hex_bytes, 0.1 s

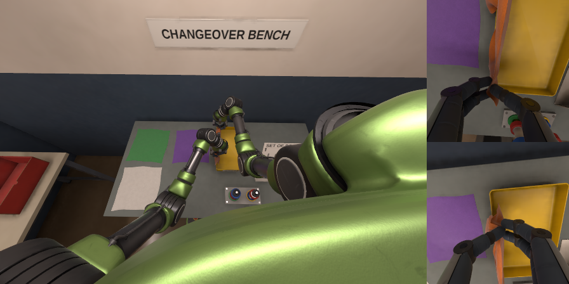R 41 815 548, 0 100 0, 100 0 -1, 0, tips 0 3 140, 12 14 145, -12 15 145. L 36 815 344, 0 100 0, 100 0 -2, 0, tips 0 -5 140, 12 -18 145, -12 -17 145. Base. Head -22 62. Camera 957, 0 88 47, 100 0 0

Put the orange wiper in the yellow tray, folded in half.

7F58488387E37FF7FFFFF80080080080080080080080080080A8488447DD801800FFF800800800800800800800800800800800800800800
